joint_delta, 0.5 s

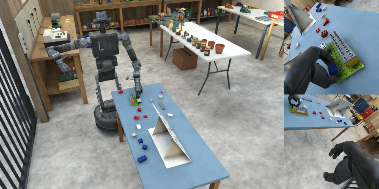R joints 30 84 -19 103 100 -67 -22, 420 -420 312, 0 0 -100, 82 58 0, 48, tips 14 15 124, 24 78 125, 6 78 125, -10 40 66, -22 39 60. L joints 22 18 -21 85 17 -62 11, 536 193 26, 1 0 -100, -99 16 -1, 28, tips 14 -24 124, 23 -67 125, 5 -67 125, -10 -43 56, -22 -41 51. Torso joints 335. Base. Camera 2273 -310 1260, -79 25 -56, 32 95 -3

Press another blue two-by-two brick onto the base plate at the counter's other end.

R500500500499500500499501t500500500i500499500m500500500r500500500l500500500 L514518512525525464491519t500509500i500489500m500489500r500502504l500500503
